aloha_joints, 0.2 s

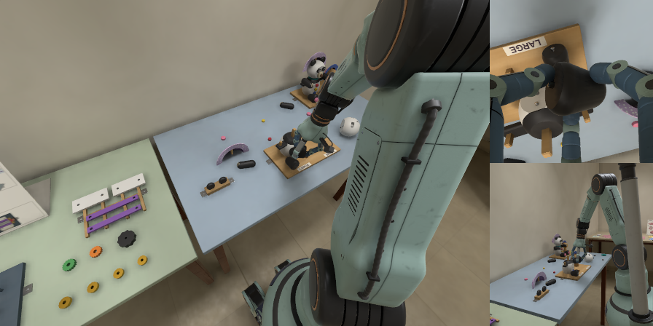R joints 41 14 116 20 46 -101, 333 -242 145, 10 13 -99, 68 72 16, 38, tips 0 -25 146, 24 14 146, -24 14 146. Torso joints 273. Base. Head -31 52. Camera 37 171 675, 53 -32 -79, -51 -86 0
[0.713, 0.247, 2.019, 0.349, 0.808, -1.771, 0.27, 0.000, -0.025, 0.146, 0.024, 0.014, 0.146, -0.024, 0.014, 0.146, 0.273, 0.000, 0.000, 0.000, -0.540, 0.908]

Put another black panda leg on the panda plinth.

[0.774, 0.305, 1.938, 0.361, 0.800, -1.583, 0.16, 0.000, -0.016, 0.143, 0.011, 0.007, 0.141, -0.009, 0.007, 0.140, 0.273, 0.000, 0.000, 0.000, -0.539, 0.908]
